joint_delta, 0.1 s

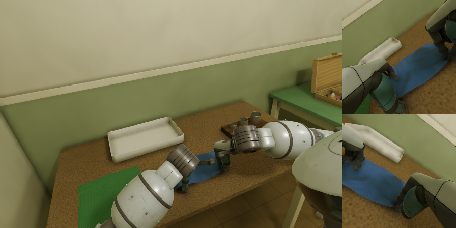R joints 105 44 -69 132 -135 100 -101, 647 -86 31, 0 0 -100, 100 -6 0, 0, tips 18 45 153, 25 61 154, 9 56 78. L joints 88 43 -49 133 41 -101 61, 647 111 24, 0 -1 -100, -100 7 0, 45, tips 21 -14 153, 21 -104 155, 9 -54 92. Torso joints 262. Base. Camera 104 299 671, 84 -26 -48, -34 -94 -8

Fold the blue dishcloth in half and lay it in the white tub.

Rt506521493i504479491m500500500 L494501498499494506500501t500500500i500501499m500500499 B500500500
